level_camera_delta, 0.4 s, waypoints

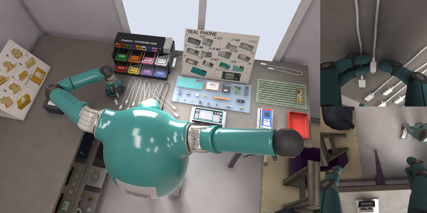R 394 1288 372, -1 100 0, -98 -1 22, 126, tips 0 -75 146, 12 74 147, -12 74 147. L -402 1343 822, 1 100 -3, 93 0 36, 16, tips 0 17 129, 12 -16 130, -12 -16 130. Base. Camera 1348, -8 88 47, 100 9 0

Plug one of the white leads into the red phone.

R500500500i500500500m500500500 L504500501500500500501t500499499i500500500m500500500
